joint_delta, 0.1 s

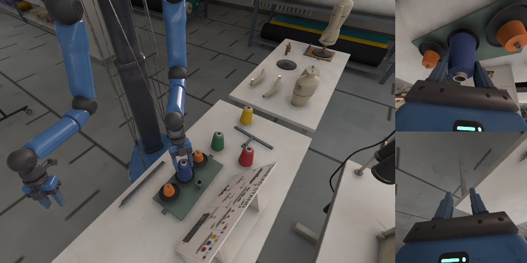R joints 46 14 88 5 -91 -22, 434 -551 134, 19 -8 -98, 40 92 0, 40. L joints -32 17 79 -8 -74 21, 550 -48 111, 37 -8 -93, 21 98 0, 58. Torso joints 759. Base. Camera 1010 -264 884, -57 36 -74, 55 84 -1

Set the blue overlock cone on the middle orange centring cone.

L500500497500502500518 B500500500
